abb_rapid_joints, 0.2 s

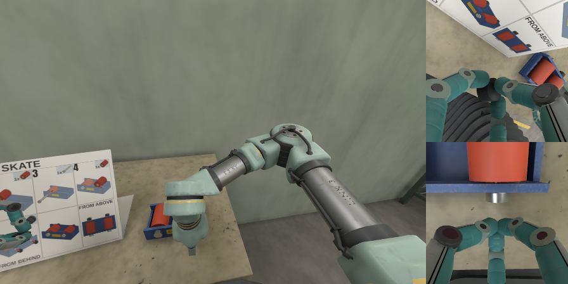R joints 100 8 -99 124 -126 100 25, 357 24 47, 17 0 -98, -47 -88 -9, 0, tips 0 -7 146, 6 5 147, -7 4 147. L joints 137 95 -105 127 -105 108 -10, 342 391 191, 34 -32 -88, 90 -14 40, 14, tips 0 6 145, 17 -9 146, -19 -9 146. Torso joints 312. Base. Camera 115 -8 515, 87 -11 -48, -12 -99 0
T_ROB_R: MoveAbsJ [99.6,8.2,-98.7,124.4,-126.2,99.6,24.6], vmax, fine, tool0;
T_ROB_R: g_MoveTo 0.0;
T_ROB_R: Set_thumb [0.0,-7.1,146.4];
T_ROB_R: Set_index [5.7,4.7,146.7];
T_ROB_R: Set_middle [-7.4,3.6,146.7];
T_ROB_L: MoveAbsJ [136.8,95.1,-105.4,126.6,-105.2,108.5,-10.3], vmax, fine, tool0;
T_ROB_L: g_MoveTo 14.2;
T_ROB_L: Set_thumb [0.0,5.6,145.1];
T_ROB_L: Set_index [16.8,-8.5,146.0];
T_ROB_L: Set_middle [-18.7,-9.1,145.9];
Set_torso [312.4];
Set_base [0.0,0.0,0.0];

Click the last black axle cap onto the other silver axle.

T_ROB_R: MoveAbsJ [99.6,8.2,-98.7,124.5,-126.2,99.6,24.6], vmax, fine, tool0;
T_ROB_R: Set_thumb [0.0,-3.4,145.1];
T_ROB_R: Set_index [1.7,1.6,144.5];
T_ROB_R: Set_middle [-2.3,0.6,144.1];
T_ROB_L: MoveAbsJ [131.9,78.8,-107.2,126.5,-98.0,99.9,7.2], vmax, fine, tool0;
T_ROB_L: g_MoveTo 0.3;
T_ROB_L: Set_thumb [0.0,-3.3,140.1];
T_ROB_L: Set_index [-1.1,-1.4,137.0];
T_ROB_L: Set_middle [-0.8,-1.9,137.0];
Set_base [0.0,0.1,0.0];
